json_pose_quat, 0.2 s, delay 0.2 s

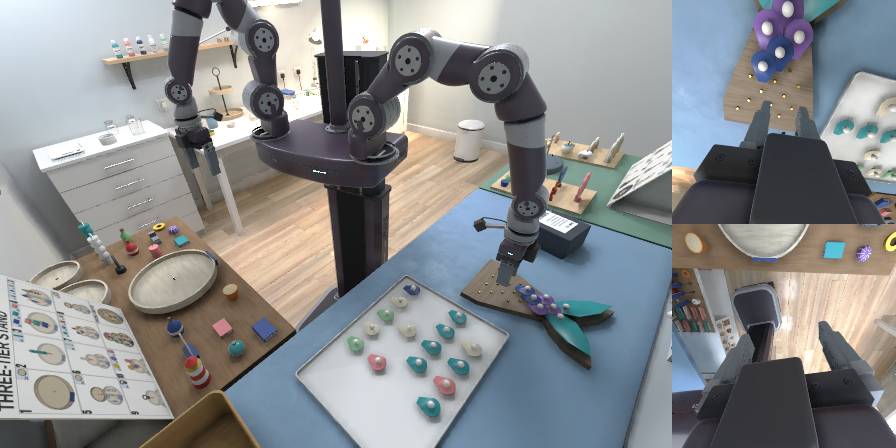R 259 -289 1100, 0 0 -100, 0 -100 0, 94. L 55 567 880, 0 1 -100, 98 -18 0, 38. Base. Camera 753 564 1489, -65 -49 -58, -55 83 -8
{"right": {"position": [0.259, -0.289, 1.100], "rotation": [0.001, 1.000, 0.000, 0.000], "gripper": 0.094}, "left": {"position": [0.055, 0.567, 0.880], "rotation": [0.005, -0.768, -0.641, -0.004], "gripper": 0.038}, "base": [0.000, 0.000, 0.000]}

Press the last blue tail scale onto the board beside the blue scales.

{"right": {"position": [0.259, -0.289, 1.099], "rotation": [0.000, 1.000, 0.000, -0.001]}, "left": {"position": [0.105, 0.478, 0.879], "rotation": [0.001, -0.751, -0.660, -0.002]}}
